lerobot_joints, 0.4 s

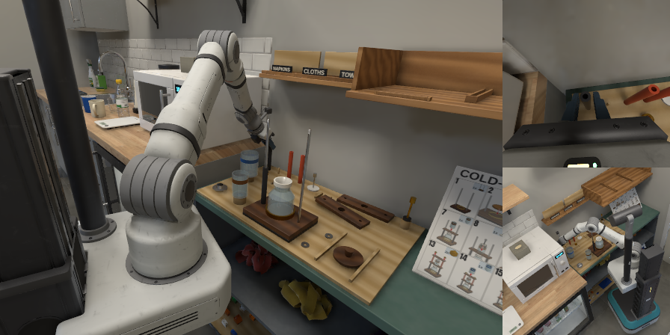R joints -49 49 84 -65 25 90, 616 506 132, 65 16 -74, 24 -97 0, 26. Torso joints 491. Base. Camera -2 -472 520, 43 81 -40, 89 -46 4
{"j1.pos": -48.9, "j2.pos": 48.5, "j3.pos": 83.6, "j4.pos": -64.8, "j5.pos": 25.3, "j6.pos": 90.1, "grip.pos": 24, "t1.pos": 491.2, "forward.pos": 0.0, "left.pos": 0.0, "turn_left.pos": 0.0}

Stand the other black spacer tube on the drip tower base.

{"j1.pos": -48.9, "j2.pos": 48.6, "j3.pos": 83.4, "j4.pos": -64.8, "j5.pos": 25.3, "j6.pos": 90.0, "grip.pos": 0, "t1.pos": 491.2, "forward.pos": 0.0, "left.pos": 0.0, "turn_left.pos": 0.0}
